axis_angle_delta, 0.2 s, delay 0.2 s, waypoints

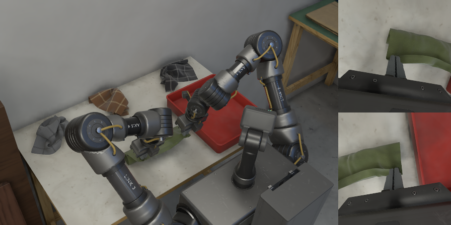R 408 -86 77, 30 -1 -95, -2 -100 0, 2. L 405 110 81, 31 -1 -95, -2 -100 0, 2. Base. Camera -388 659 1212, 56 -46 -69, -61 -79 3

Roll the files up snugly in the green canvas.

right position: 0.1 -0.6 0.2; rotation: 0.03 -1.00 0.07 0.4; gripper: 3.4
left position: 0.1 0.7 0.4; rotation: 0.12 -0.99 0.02 0.4; gripper: 3.4
base: 0.0 0.0 0.0
